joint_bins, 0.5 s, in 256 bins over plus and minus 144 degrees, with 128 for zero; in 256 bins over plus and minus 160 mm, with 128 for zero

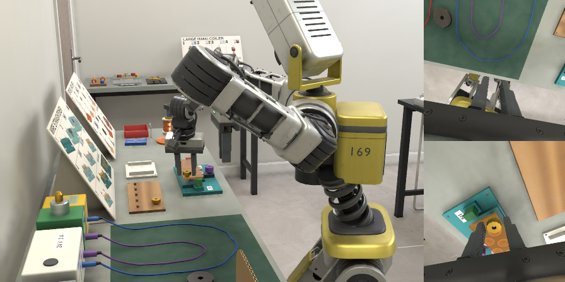R joints 100 42 -105 112 -91 90 155, 407 -190 884, 1 -20 -98, 100 7 0, 33. L joints 132 37 -96 134 -52 82 -67, 243 98 1031, 0 0 -100, 35 -94 0, 21. Torso joints 349. Base. Camera 51 1285 1413, 18 -94 -28, -98 -18 -1

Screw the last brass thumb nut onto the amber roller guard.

130 126 130 127 129 126 104 77 128 128 128 128 128 128 128 48 127 128 128 128
